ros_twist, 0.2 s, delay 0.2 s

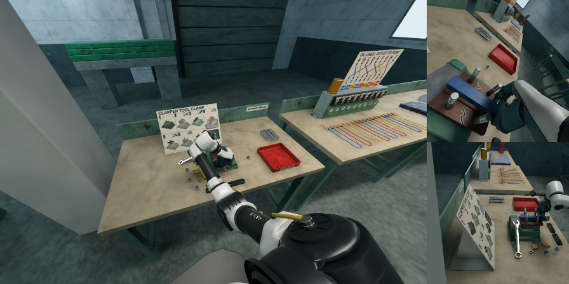R 489 -391 956, 0 0 -100, -27 -96 0, 21, tips 15 30 124, 24 65 125, 6 66 125, -10 40 65, -21 39 58. Base. Camera 64 -49 1568, 65 -41 -65, -53 -85 0

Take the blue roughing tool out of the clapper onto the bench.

twist: {linear: {x: -0.033, y: 0.008, z: -0.001}, angular: {x: 0.00, y: 0.00, z: 0.00}}
gripper: {position: 0.005}
thumb: {thumb_x: 0.000, thumb_y: 0.005, thumb_z: -0.002}
index: {index_x: 0.000, index_y: -0.005, index_z: -0.002}
middle: {middle_x: 0.001, middle_y: -0.006, middle_z: -0.003}
ring: {ring_x: 0.000, ring_y: 0.000, ring_z: -0.008}
little: {little_x: -0.001, little_y: 0.000, little_z: -0.005}
cmd_vel: {linear: {x: 0.000, y: 0.000}, angular: {z: 0.00}}
